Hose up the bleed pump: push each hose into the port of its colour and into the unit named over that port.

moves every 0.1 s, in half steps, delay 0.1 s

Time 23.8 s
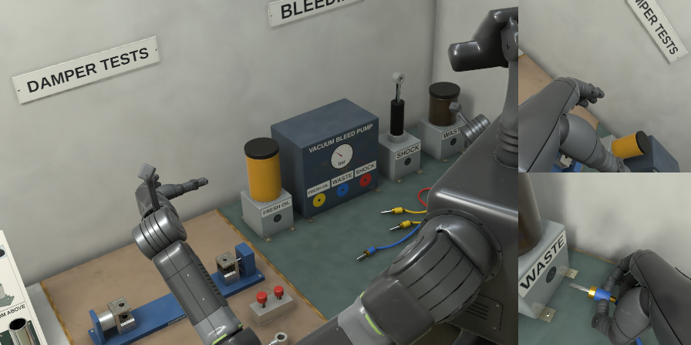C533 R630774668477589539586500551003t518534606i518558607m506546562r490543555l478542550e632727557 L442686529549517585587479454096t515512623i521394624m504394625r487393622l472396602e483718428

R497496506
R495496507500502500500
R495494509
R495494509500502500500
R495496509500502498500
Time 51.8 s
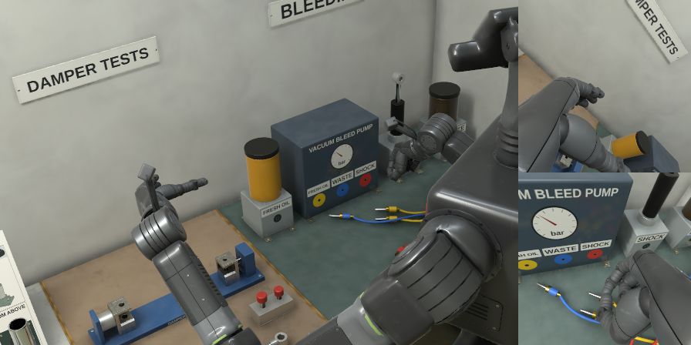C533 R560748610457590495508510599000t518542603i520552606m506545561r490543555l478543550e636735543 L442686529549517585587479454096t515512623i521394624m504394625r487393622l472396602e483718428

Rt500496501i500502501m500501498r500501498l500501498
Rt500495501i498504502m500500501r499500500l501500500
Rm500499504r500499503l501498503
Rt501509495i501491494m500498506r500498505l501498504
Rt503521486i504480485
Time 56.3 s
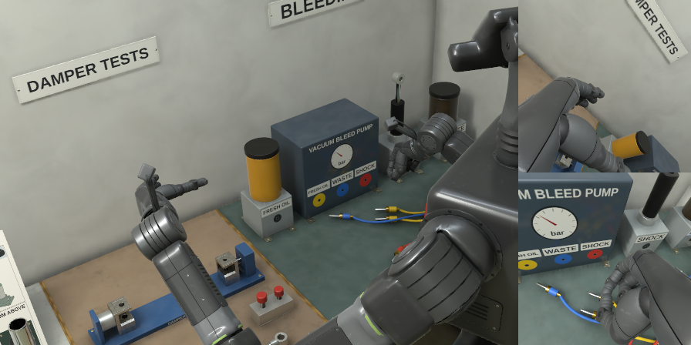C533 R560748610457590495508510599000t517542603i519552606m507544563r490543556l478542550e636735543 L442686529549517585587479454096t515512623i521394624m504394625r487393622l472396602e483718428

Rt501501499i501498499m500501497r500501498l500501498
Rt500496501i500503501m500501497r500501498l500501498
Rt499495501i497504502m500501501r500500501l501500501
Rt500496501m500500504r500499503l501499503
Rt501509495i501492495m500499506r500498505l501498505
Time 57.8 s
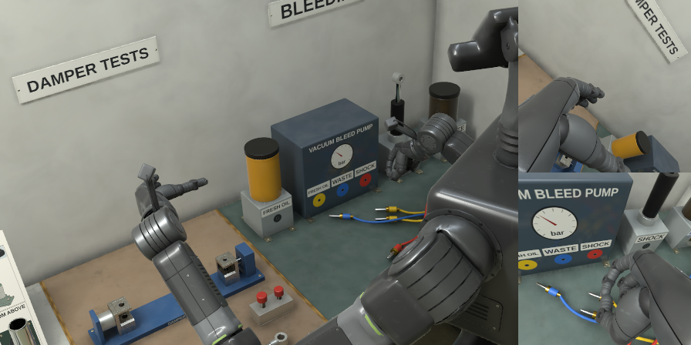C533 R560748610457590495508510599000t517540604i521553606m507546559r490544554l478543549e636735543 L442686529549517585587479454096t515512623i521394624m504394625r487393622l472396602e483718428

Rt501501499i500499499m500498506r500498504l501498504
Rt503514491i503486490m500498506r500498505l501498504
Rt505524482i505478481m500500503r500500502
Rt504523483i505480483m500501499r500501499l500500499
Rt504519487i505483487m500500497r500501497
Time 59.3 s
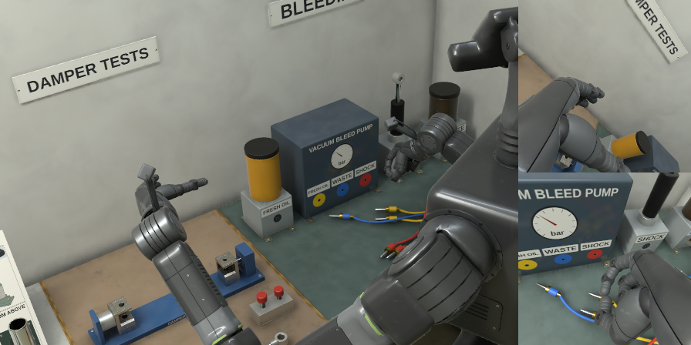C533 R560748610457590495508510599000t517541603i523551605m507544565r490542558l478541553e636735543 L442686529549517585587479454096t515512623i521394624m504394625r487393622l472396602e483718428

Rt504521484i501483486m500501498r500501497l500501498
Rt505517488i504485488m500500497r500501497
Rt504512491i503488491m500500497l500501498
Rt504508494i503492494m500501497r500501498l500501498
Rt503503497i502496497m500501497r500501498
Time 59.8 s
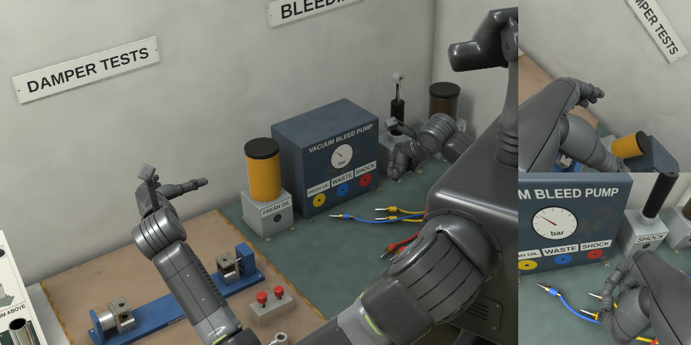C533 R560748610457590495508510599000t515542603i519551605m507545562r490543555l478542550e636735543 L442686529549517585587479454096t515512623i521394624m504394625r487393622l472396602e483718428

Rt502499500i501501500r500501498l500501498
Rt502495501i501504502m500501499l500500499
Ri499504502m500500503r500499502l501499502
Rt500497501m500499505r500499504l501498504
Rt502512494i502489493m500498506r500498505l501498505
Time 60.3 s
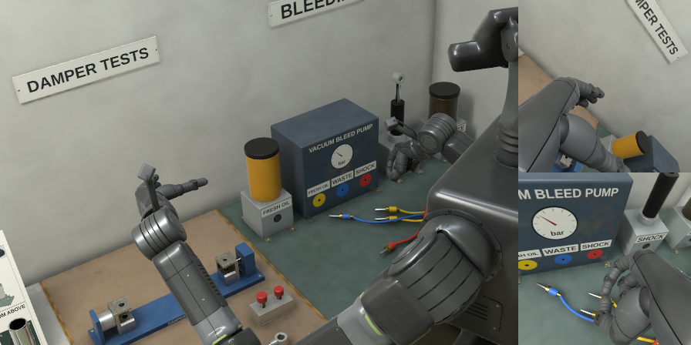C533 R560748610457590495508510599000t517537604i520555607m507545563r490543556l478542551e636735543 L442686529549517585587479454096t515512623i521394624m504394625r487393622l472396602e483718428

Rt504523485i505479484r500499503l501499503
Rt505525481i507478481m499500500r499500500l501500500
Rt504521485i506482485m500500497r500501497l500501498
Rt503516488i505485488
Rt502512491i504488491m500500497l500501498
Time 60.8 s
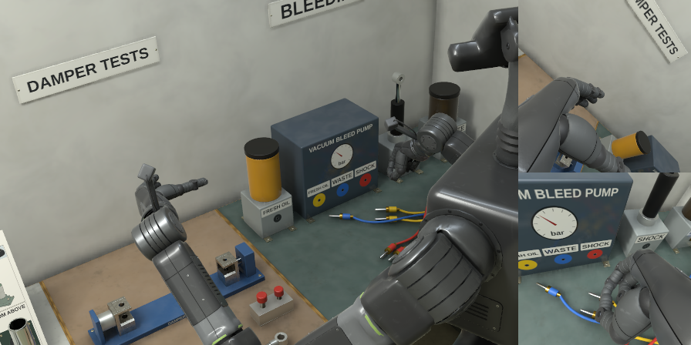C533 R560748610457590495508510599000t518542603i519552606m507544563r490543557l478542552e636735543 L442686529549517585587479454096t515512623i521394624m504394625r487393622l472396602e483718428

Rt502508494i503492494m500501497r500501498l500501498
Rt501503497i502496497r499501498
Rt500498500i501501500m500501497r499501498l500501498
Rt500496502i501504502m500501500l500500499
Rt499496502i499504502m500500503r500500502l501499502
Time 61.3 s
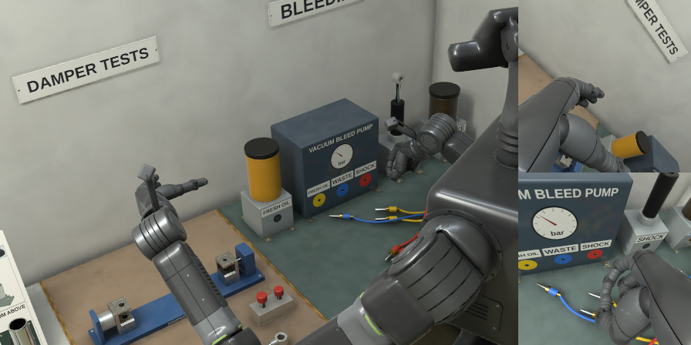C533 R560748610457590495508510599000t518539604i521553606m507545559r489544554l478543549e636735543 L442686529549517585587479454096t515512623i521394624m504394625r487393622l472396602e483718428

Rt500501500i500499500m500499506r500499504l501498504
Rt502514491i502487491m500499506r500498505l501498504
Rt504524482i505478482m500500503r500499502
Rt504523482i505479482m500500499r500500499l500501499
Rt504519486i505483486m500500497r500501497l500501498
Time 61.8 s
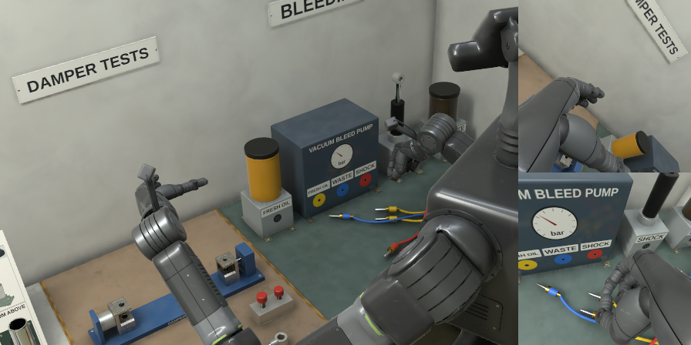C533 R560748610457590495508510599000t517541603i519551605m507544565r490542558l478541553e636735543 L442686529549517585587479454096t515512623i521394624m504394625r487393622l472396602e483718428

Rt503515489i504486489m500500497
Rt502511492i503490492m500500497r500501498l500501498
Rt502507495i502493495m500501497r500501498l500501498
Rt501502498i502498498r500501498l500501498
Rt500497501i501502501m500501497r500501498l500501498
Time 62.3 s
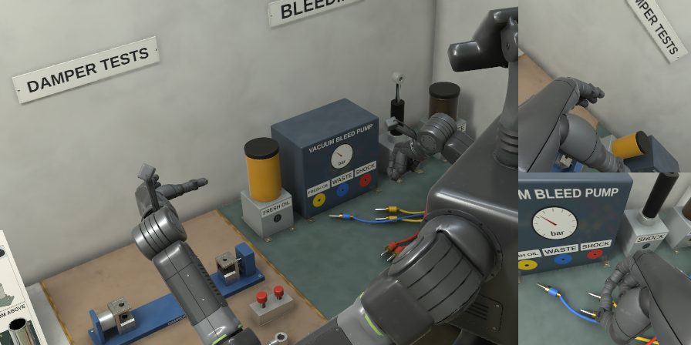C533 R560748610457590495508510599000t517541603i520551605m507545561r490543555l477542549e636735543 L442686529549517585587479454096t515512623i521394624m504394625r487393622l472396602e483718428

Rt500496502i500504502m500500501r500501500l501500500
Rm500499504r500499503l501499503
Rt501507496i501493496m500499506r500498505l501498505
Rt503519487i504482487m500499505
Rt505526479i505477479m500500502r500500501l501499501
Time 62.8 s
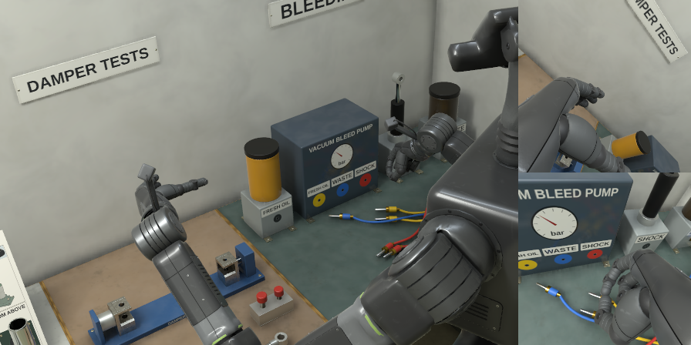C533 R560748610457590495508510599000t517541603i521551605m507544565r490542558l478541553e636735543 L442686529549517585587479454096t515512623i521394624m504394625r487393622l472396602e483718428

Rt504521484i503481484m500500497r500501497l500501498
Rt504517488i504484488m500500497r500501497l500501498
Rt504513491i504488491m500500497l500501498
Rt503509494i503492494m500501497r500501498l500501498
Rt502504497i502496497r500501498
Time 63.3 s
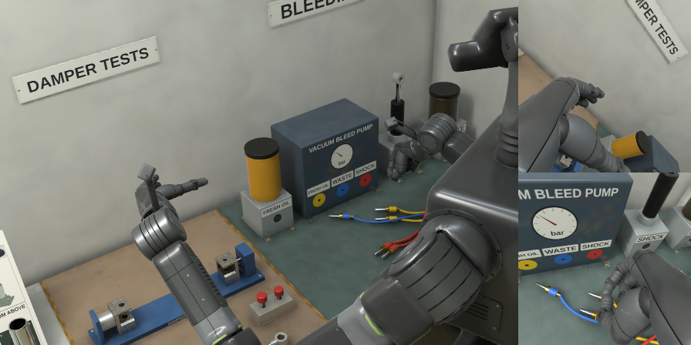C533 R560748610457590495508510599000t516542603i519551606m507545562r490543556l478542550e636735543 L442686529549517585587479454096t515512623i521394624m504394625r487393622l472396602e483718428

Rt501499499i501500500m500501497r499501498l500501498
Rt501495501i501504502m500501499r499501498
Ri499504502m500500503r500499501l501499502
Rt501500500i500501500m500499506r500498504l501498504
Rt502514492i502487491m500498506r500498505l501498505
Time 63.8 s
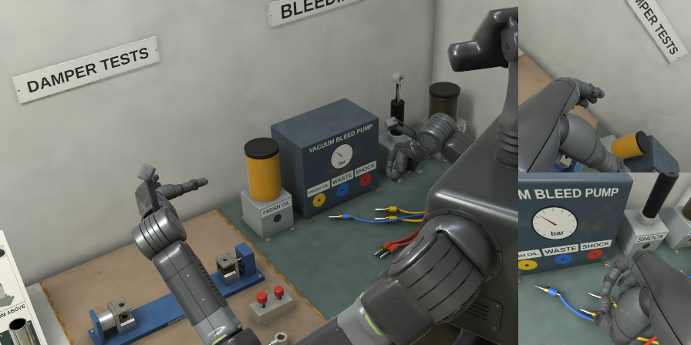C533 R560748610457590495508510599000t517537604i520555607m507545561r490543555l478542550e636735543 L442686529549517585587479454096t515512623i521394624m504394625r487393622l472396602e483718428

Rt504524483i505478481l501499502
Rt504523482i505480482m500500499r500501499l500500499
Rt504519486i505483486m500500497
Rt503515490i504486490r500501497l500501498
Rt502511493i503490493m500500497l500501498
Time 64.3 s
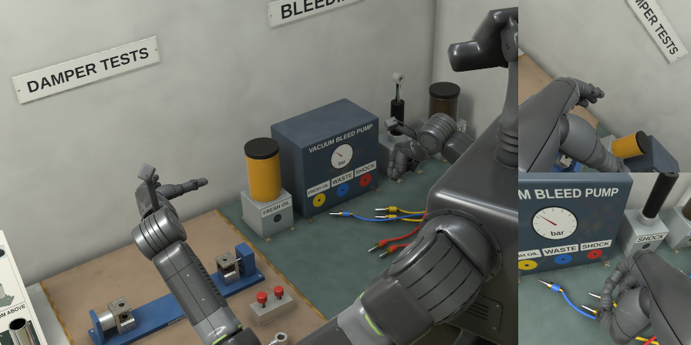C533 R560748610457590495508510599000t518542603i519552605m507544563r490543556l478541551e636735543 L442686529549517585587479454096t515512623i521394624m504394625r487393622l472396602e483718428

Rt501506496i501493496m500501497r500501498l500501498
Rt501502498i502498498r500501498l500501498
Rt500497501i500502501m500501497r500501498l500501498
Rt500495501i498504502m500501501r500501500l500500501
Rt499496502m500500504r500499503l501499503
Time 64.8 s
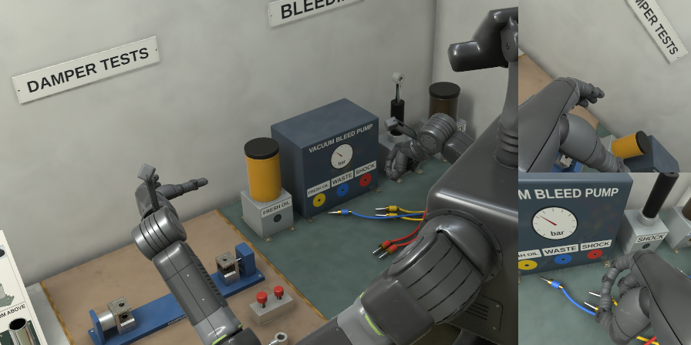C533 R560748610457590495508510599000t518540603i521553606m507545559r490544554l477543549e636735543 L442686529549517585587479454096t515512623i521394624m504394625r487393622l472396602e483718428

Rt501507496i501493496m499499506r500498505l501498505
Rt503520488i504482487m499499505
Rt505526480i504477480m500500502r500500501l501500501
Rt504522483i503481484m500501498r500501498l500501498
Rt504518486i504483486m500500497
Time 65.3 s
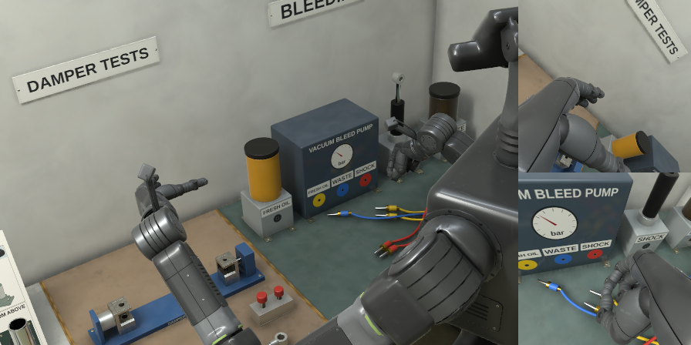C533 R560748610457590495508510599000t516542603i520551606m506545565r490543558l478541552e636735543 L442686529549517585587479454096t515512623i521394624m504394625r487393622l472396602e483718428

Rt504514490i504487490m500500497r500501498l500501498
Rt503510493i503491493m500501497r499501498l500501498
Rt502505496i502495496m500501497r499501498
Rt502501499i502499499r500501498l500501498
Rt501496501i500503502m500501498r500501498
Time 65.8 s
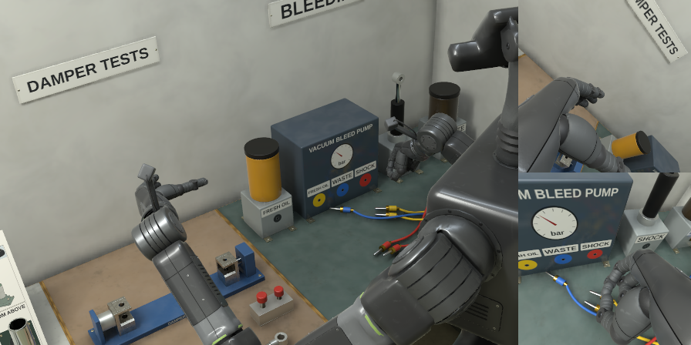C533 R560748610457590495508510599000t517541603i522551605m506546560r490544555l478543550e636735543 L442686529549517585587479454096t515512623i521394624m504394625r487393622l472396602e483718428

Rt500495501i498504502m500500502r500500501l501499501
Rt500496501m500499504r500499503l501498503
Rt502511494i502490493m500498506r500498504l501498504
Rt503523485i504480484
Rt504525481i506478481m500500501
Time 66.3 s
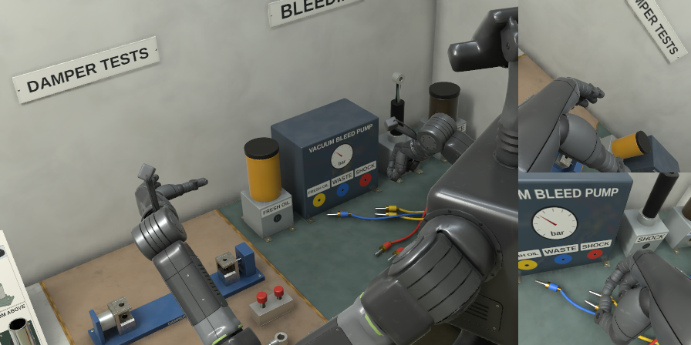C533 R560748610457590495508510599000t518541603i519552605m506544565r490542558l478541552e636735543 L442686529549517585587479454096t515512623i521394624m504394625r487393622l472396602e483718428

Rt504521484i506481484m500501497r500501498l500501498
Rt503517487i505484487
Rt502513490i504488490r500501498
Rt502509494i503491494m500501497r500501498l500501498
Rt501504497i502495497r500501498
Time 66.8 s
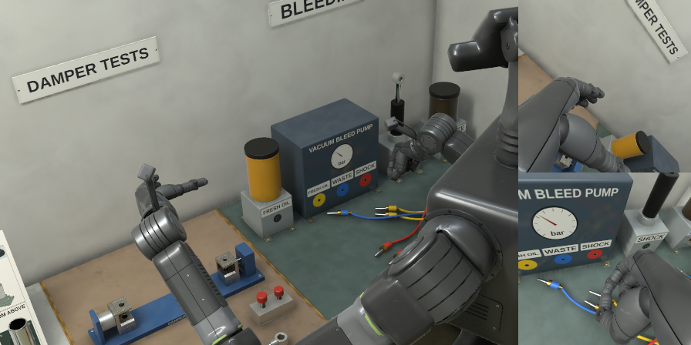C533 R560748610457590495508510599000t518542603i519552606m506545562r490543556l478542550e636735543 L442686529549517585587479454096t515512623i521394624m504394625r487393622l472396602e483718428

Rt500499499i501500500m500501497r500501498l500501498
Rt499495501i500504502r499501498l500501499
Rm500499503r500499501l501499502
Rt500498501i500502501m500498506r500498504l501498504
Rt502512493i502488492m500498507r500498505l501498505
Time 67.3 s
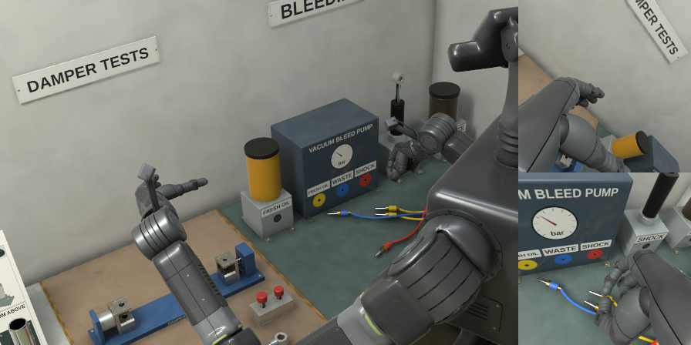C533 R560748610457590495508510599000t517537604i520555607m506545562r490543556l478542551e636735543 L442686529549517585587479454096t515512623i521394624m504394625r487393622l472396602e483718428

Rt504523484i505479482m500499504l501499503
Rt505524482i506479481m500501500r500501500l501500500
Rt504520486i505483486m500500497r500501497l500501498
Rt503515489i504486489m500500497
Rt502511492i503489492m500500497r500501498l500501498
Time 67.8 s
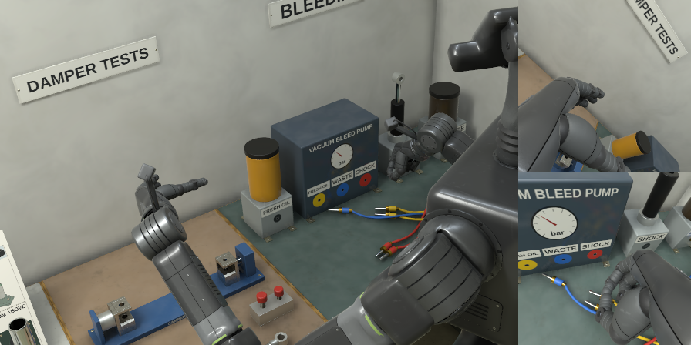C533 R560748610457590495508510599000t518542603i519552605m507544563r490543556l478542551e636735543 L442686529549517585587479454096t515512623i521394624m504394625r487393622l472396602e483718428

Rt501507495i502493495m500501497r500501498l500501498
Rt501502498i502497498r500501498
Rt500497501i501502501m500501497r499501498l500501498
Rt500495502i500504502m500501500r499501499l500500499
Rm500499504r500499502l501499502
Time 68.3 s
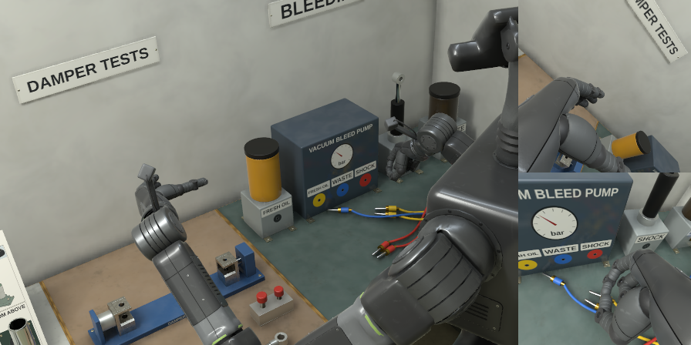C533 R560748610457590495508510599000t518539604i520554606m507546560r490544554l478543549e636735543 L442686529549517585587479454096t515512623i521394624m504394625r487393622l472396602e483718428

Rt501506497i501494497m500499506r500498504l501498504
Rt503519488i504483488m500499505r500498504l501498504
Rt505527479i505476479m500500502r500500502l501499502
Rt504522484i504481484m500501497r500501498l500501498
Rt504518487i505484487m500500497l500501498
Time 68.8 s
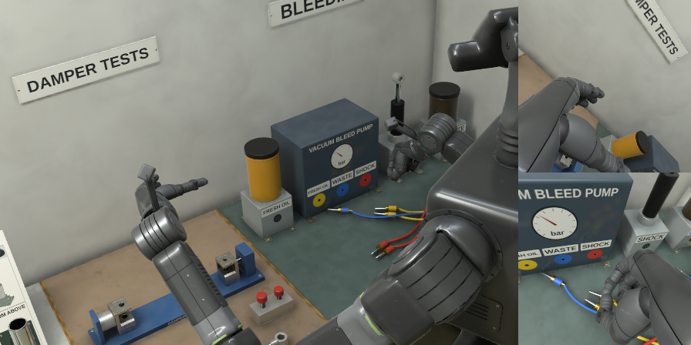C533 R560748610457590495508510599000t517542603i519551606m507545565r490542558l478541552e636735543 L442686529549517585587479454096t515512623i521394624m504394625r487393622l472396602e483718428

Rt503514490i504487490m500500497l500501498
Rt502509493i503491493m500501497r500501498l500501498
Rt502505496i502495496m500501497r500501498
Rt501500499i501500499r500501498l500501498
Rt500495501i500504502m500501499r500501498l500501499
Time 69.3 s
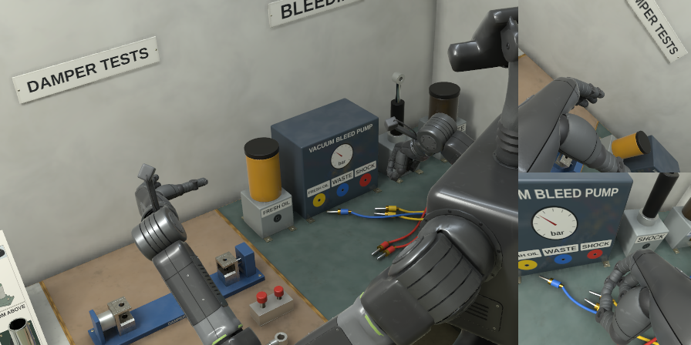C533 R560748610457590495508510599000t518541603i522552605m507546560r490544554l478543549e636735543 L442686529549517585587479454096t515512623i521394624m504394625r487393622l472396602e483718428

Rm500499503r500500501l501499502
Rt500498501i499501501m500498505r500499504l501498504
Rt502512493i502488492m500498506r500498505l501498505
Rt504523484i505479483l501499503
Rt505524481i506479481m500501500r499500500l501500500
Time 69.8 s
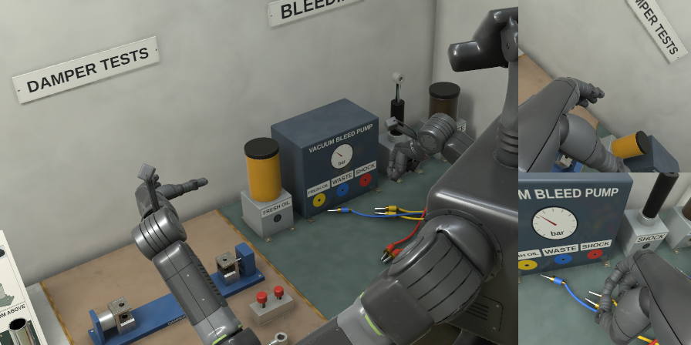C533 R560748610457590495508510599000t518541603i520551605m507544565r490542559l478541553e636735543 L442686529549517585587479454096t515512623i521394624m504394625r487393622l472396602e483718428

Rt504520486i505483486m500500497r500501497l500501498
Rt503516489i504486489m500500497
Rt502511492i503489492m500500497l500501498
Rt501507495i502493495m500501497r500501498l500501498
Rt501502498i502497498r499501498
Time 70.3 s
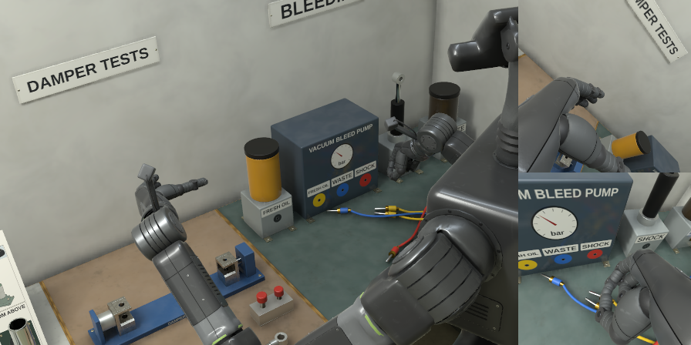C533 R560748610457590495508510599000t518541603i519552605m507544562r490543556l478542551e636735543 L442686529549517585587479454096t515512623i521394624m504394625r487393622l472396602e483718428

Rt500498501i501502501m500501497r499501498l500501498
Rt499496502i500504502m500501500r500501499l500500499
Rt499496502m500499504r500499502l501499502
Rt501505497i501494497m500499507r500498504l501498504
Rt503518488i504483488r500498504l501498504
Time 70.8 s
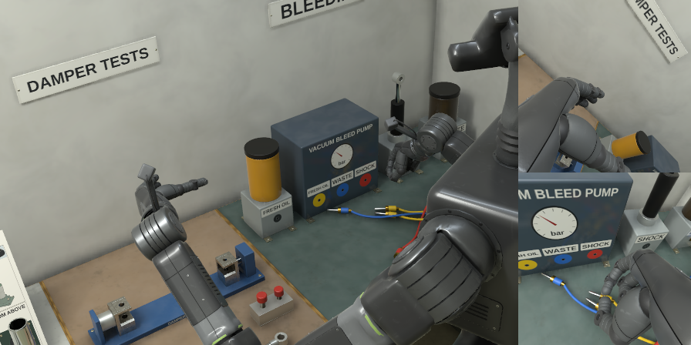C533 R560748610457590495508510599000t517538605i520555607m507545562r490543555l478542550e636735543 L442686529549517585587479454096t515512623i521394624m504394625r487393622l472396602e483718428

Rt505527479i505476479m500500502r500500502l501499502
Rt504522484i504481484m500500497r500501498l500501498
Rt504518487i504484487m500500497l500501498
Rt504514490i504487490m500500497l500501498
Rt503509493i503491493m500501497r500501498l500501498
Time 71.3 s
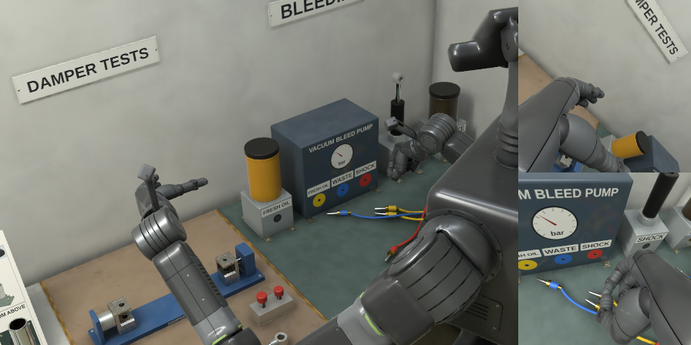C533 R560748610457590495508510599000t517542603i519551606m507545563r490543556l478542551e636735543 L442686529549517585587479454096t515512623i521394624m504394625r487393622l472396602e483718428

Rt502505496i502495496r500501498
Rt501500499i501500499m500501497r500501498l500501498
Rt500496501i500504502m500501498r499501498l500501499
Rm500500502r500500501l501499502
Rt500498501i499501501m500499506r500499504l501498504
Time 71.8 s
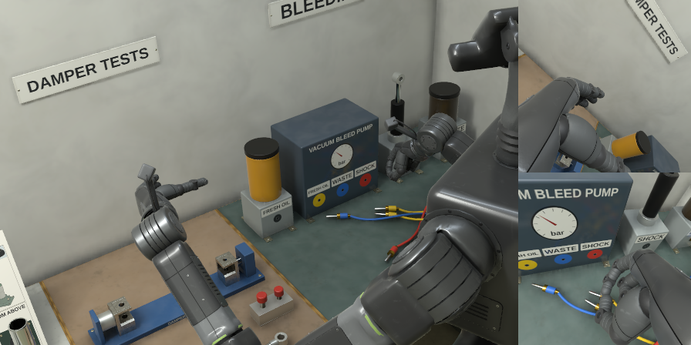C533 R560748610457590495508510599000t517539604i520554606m507546559r490544554l477543549e636735543 L442686529549517585587479454096t515512623i521394624m504394625r487393622l472396602e483718428

Rt502512493i502488492m500498507r500498505l501498505
Rt504523484i505479483m500499504l501499503
Rt505524481i506479481m499500500r500500499l501500500
Rt504519486i505482486m500500497l500501498
Rt503515489i504486489m500500497r500501497
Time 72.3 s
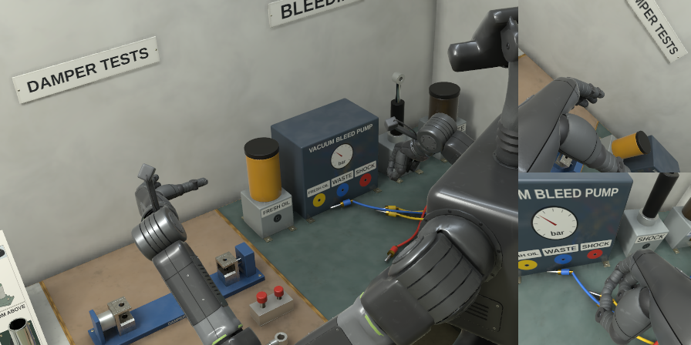C533 R560748610457590495508510599000t517542603i519552606m506545564r490542557l479541552e636735543 L442686529549517585587479454096t515512623i521394624m504394625r487393622l472396602e483718428

Rt502511492i503489492m500500497l500501498
Rt501507495i502493495m500501497r500501498l500501498
Rt501502498i502498498r500501498
Rt500497501i501502501m500501497r500501498l500501498
Rt500495502i500504502m500501500r499501499l500500499
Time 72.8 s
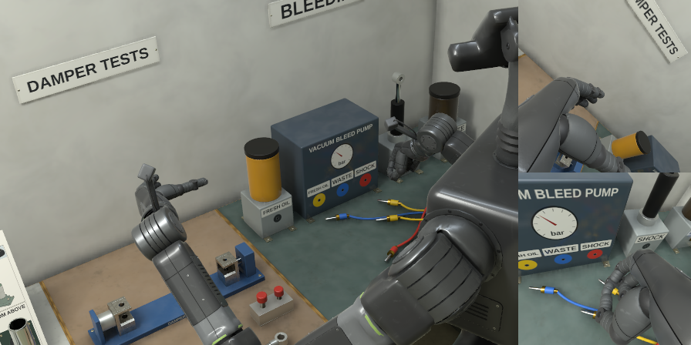C533 R560748610457590495508510599000t518541603i521552606m507545560r490544554l478543549e636735543 L442686529549517585587479454096t515512623i521394624m504394625r487393622l472396602e483718428

Rm500499504r500499502l501499502
Rt501506497i501494497m500498506r500498505l501498504
Rt503519488i504483488m500499505l501498504
Rt503521485i503481484r500499502l501499502
R496502500502500500500t502511492i502490491m500500503r500500502l501499502
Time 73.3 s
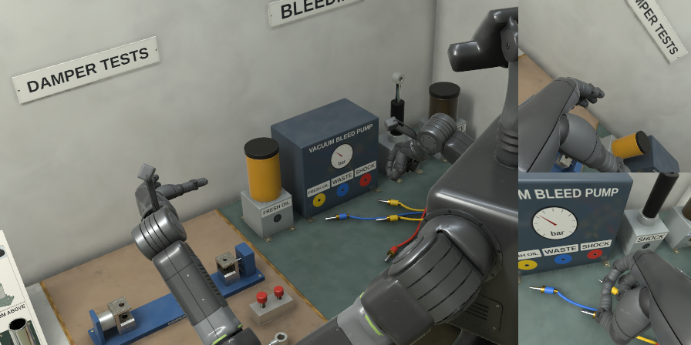C533 R560748610457590495508510599000t517541603i520551605m507544565r490542558l478541553e636735543 L442686529549517585587479454096t515512623i521394624m504394625r487393622l472396602e483718428

R488510503502498500500t501496500i500506500m500499505r500499505l500499504
R467526506506494503500t500486504i498516503m500500505r500499504
R446540512507490505500t500484506i498516504m500501504
R430556514509486505500t500489503m500500504r500500502l500500502
R421566517511484507500t500497500i500503500
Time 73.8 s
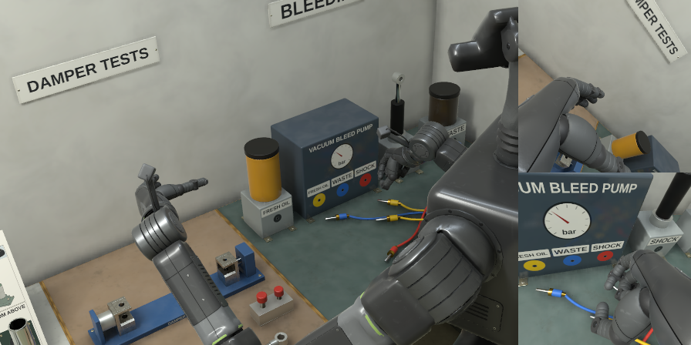C533 R551755612455589496502506600014t517527607i518567608m507544572r490541563l478540557e631736542 L442686529549517585587479454096t515512623i521394624m504394625r487393622l472396602e483718428

R423574517513482508500i500499500r500500502l500500502
R428578515513482510500r500500502
R438574513511484507500t500501500l501500501
R450564510509488507500
R469544506505492505500t500501500
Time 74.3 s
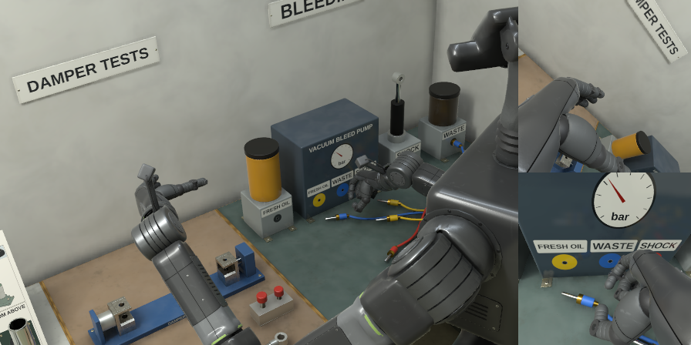C533 R535773616451587497488497599012t517528606i518566608m507544574r490541566l479540559e622738542 L442686529549517585587479454096t515512623i521394624m504394625r487393622l472396602e483718428

R485524504503496504500i500499500
Rt500501500
R500500498
hold
hold
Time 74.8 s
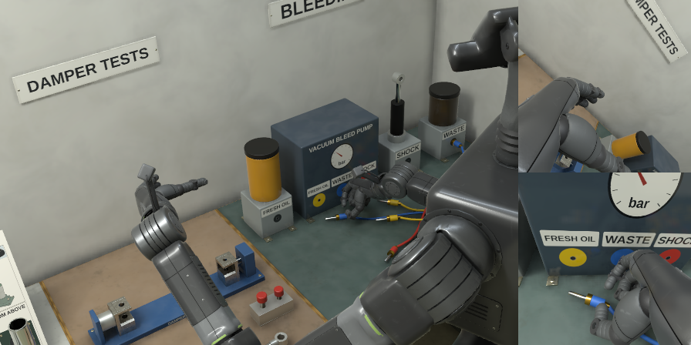C533 R533776616449586497486495599011t517529606i518565608m507544574r490541566l479540559e621738542 L442686529549517585587479454096t515512623i521394624m504394625r487393622l472396602e483718428

R498502498
R496506498
R494516497
R492522497
R494524497
R496522500
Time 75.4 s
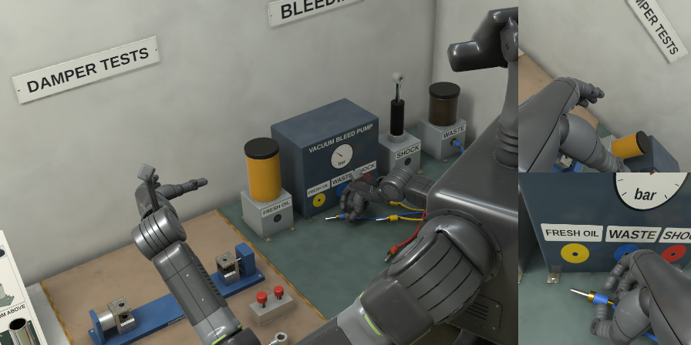C533 R531779616449586497486495599011t517529606i518565608m507544574r490541566l479540559e619739542 L442686529549517585587479454096t515512623i521394624m504394625r487393622l472396602e483718428

R500514500
R500508500
R500502498
hold
Rm499500501
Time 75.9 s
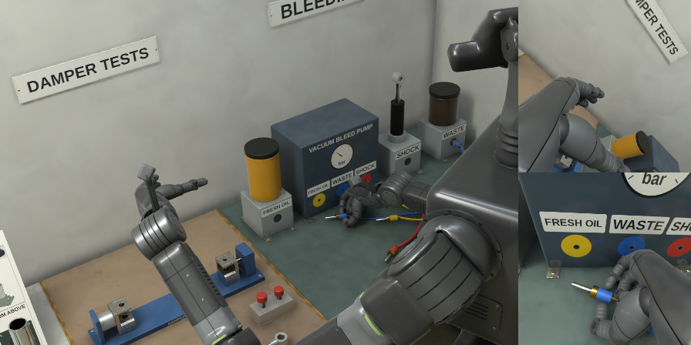C533 R531783616449586498486495599010t517529606i518565608m507544574r490541566l479540559e618739541 L442686529549517585587479454096t515512623i521394624m504394625r487393622l472396602e483718428

hold
hold
hold
hold
Rt500505500i500494499
hold
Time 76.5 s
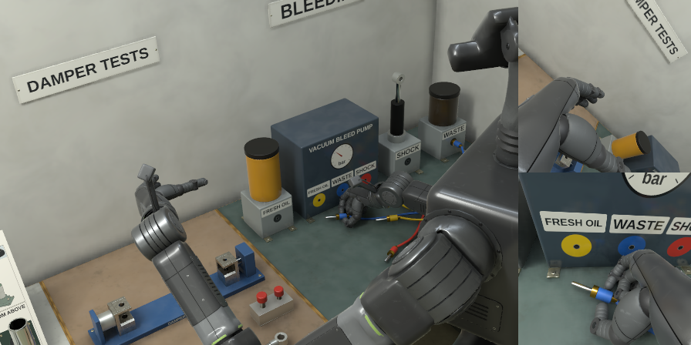C533 R531783616449586498486495599009t518530606i518564608m506543574r490541566l479540559e618739541 L442686529549517585587479454096t515512623i521394624m504394625r487393622l472396602e483718428

hold
Rt500501500i500499500
Rt501508495i502490494m501500499r500500499l500500499
Rt502519488i504480486m501500497r500500497l500500497
Rt504526482i507474480
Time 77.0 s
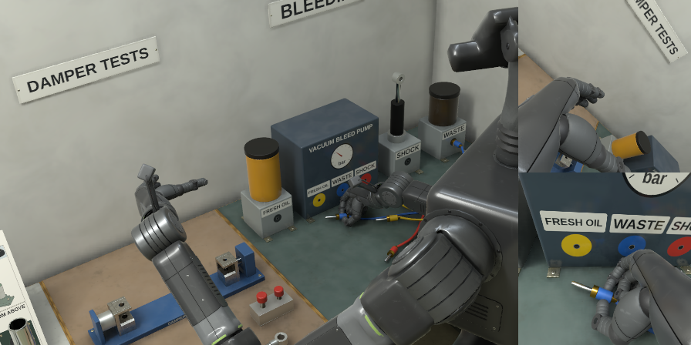C533 R531783616449586497486495599002t518534605i519559606m506543572r490541565l479540558e618739541 L442686529549517585587479454096t515512623i521394624m504394625r487393622l472396602e483718428

Rt503522486i505479485m500500497r500500497
R502496498t502520489i504480488m500500497r500500497l501501498
R502492496t501515492i503484492m500500497l501501498
R505486495500508500500t501511495i503487494m500500497r500500497l500501498
R505478493498518498500t501511494m500500497l500500498
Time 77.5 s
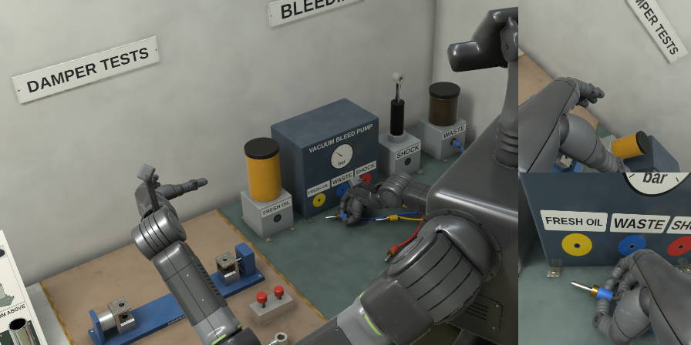C533 R531782616449586498488495599001t518535606i522559608m507543568r490541560l479541555e618739540 L442686529549517585587479454096t515512623i521394624m504394625r487393622l472396602e483718428

R505476489496530498500m500500497r500500497l500500498e470514462
R505472489494540497500t504515491i494488492m500500497l500501498e460514461
R507476489492546499500t506518489i494486491m500501498r499501498l500501498e465510472
R509478491492548499500t507520487i496483488m500501498e473504489
R511480493492546499500t507523484i500479485m500501499r500501499e481498506
